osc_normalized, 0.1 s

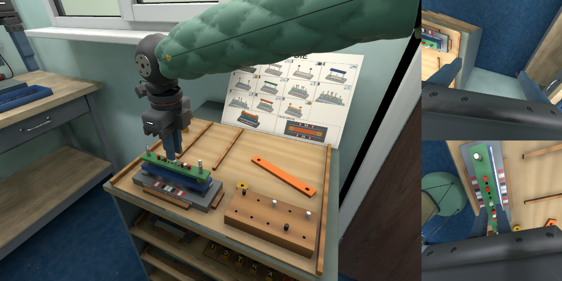R 646 67 128, 0 0 -100, 100 -9 0, 17. L 590 405 324, 0 0 -100, 0 100 0, 110. Base. Camera 309 -170 431, 76 32 -56, 37 -93 -3

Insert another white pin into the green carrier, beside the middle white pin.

[-0.006, -0.107, 0.051, 0.000, 0.000, 0.000, 0.69, 0.000, -0.003, 0.001, 0.000, 0.000, 0.000, -1.00, 0.000, 0.000, 0.000]
